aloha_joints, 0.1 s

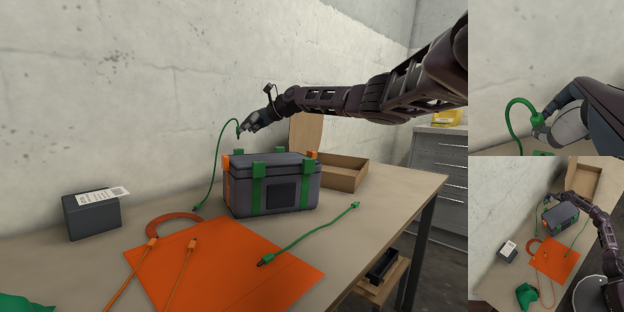R joints 128 109 -114 55 106 -39 26, 320 -745 225, 75 20 -63, 26 -97 0, 4, tips 13 27 104, 13 49 106, 6 38 53, -9 36 47, -18 35 43. Torso joints 630. Base. Camera 281 26 314, 7 -97 -22, -100 -8 1
[2.227, 1.903, -1.998, 0.958, 1.849, -0.681, 0.456, 0.04, 0.013, 0.027, 0.104, 0.013, 0.049, 0.106, 0.006, 0.038, 0.053, -0.009, 0.036, 0.047, -0.018, 0.035, 0.043, 0.630, 0.000, 0.000, 0.000]

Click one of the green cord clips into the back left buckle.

[2.180, 1.969, -1.973, 1.085, 1.799, -0.629, 0.527, 0.00, 0.014, 0.040, 0.100, 0.015, 0.036, 0.101, 0.006, 0.038, 0.052, -0.009, 0.035, 0.047, -0.018, 0.035, 0.043, 0.630, 0.000, 0.000, 0.000]
